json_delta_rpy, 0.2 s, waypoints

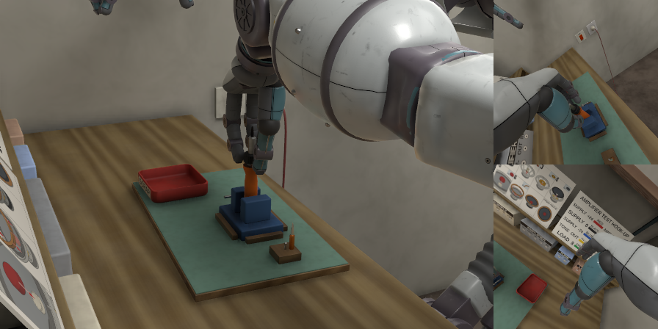R 535 -449 315, 0 0 -100, 100 0 0, 119, tips 21 -14 152, 30 130 154, 6 130 155. L 488 -202 125, 1 1 -100, 20 98 1, 30, tips 21 -33 153, 33 -83 154, 9 -83 155. Camera 963 510 451, -51 -78 -37, -84 54 2

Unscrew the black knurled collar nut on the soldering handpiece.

{"right": {"position": {"x": 0.0, "y": -0.4, "z": -0.2}}, "left": {"position": {"x": 1.3, "y": -1.7, "z": -0.2}, "rotation": {"roll": -0.4, "pitch": 0.4, "yaw": -20.1}, "thumb": {"thumb_x": 0.2, "thumb_y": -0.1, "thumb_z": 0.0}, "index": {"index_x": 0.0, "index_y": 0.4, "index_z": -0.1}, "middle": {"middle_x": 0.0, "middle_y": -0.1, "middle_z": 0.0}}}
